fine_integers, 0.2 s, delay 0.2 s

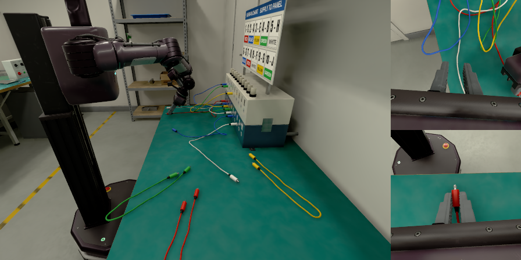R 391 132 30, -56 15 -82, 26 96 0, 11. L 520 256 139, 45 -35 -82, -62 -79 0, 23. Base. Camera 189 -916 449, 29 84 -46, 94 -34 -2
39052,13153,2982,-3354,-25092,-1047,1149,51970,25589,13879,26667,-9219,8443,2349,0,0,0

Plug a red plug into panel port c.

42168,11963,9702,-8107,-24107,-2021,48,51954,25565,13898,26676,-9225,8441,2349,16,-7,-6
